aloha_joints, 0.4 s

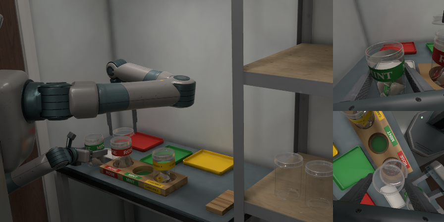R joints 77 62 -74 120 87 -97 -140, 506 -338 184, 0 0 -100, -31 95 0, 87. L joints 18 -2 -66 103 -41 -62 -126, 562 -200 71, 90 -34 -27, -35 -94 0, 79. Torso joints 775. Base. Camera -1295 -773 871, 94 13 -32, 12 -99 -6
[0.306, -0.040, -1.143, 1.799, -0.716, -1.079, -2.200, 0.61, 1.348, 1.074, -1.299, 2.102, 1.516, -1.692, -2.449, 0.68, 0.775, 0.000, 0.000, 0.000]

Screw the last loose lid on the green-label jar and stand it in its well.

[0.307, -0.042, -1.144, 1.801, -0.714, -1.082, -2.204, 0.51, 1.385, 0.770, -1.342, 2.005, 1.489, -1.714, -2.618, 0.51, 0.774, 0.000, 0.000, 0.000]
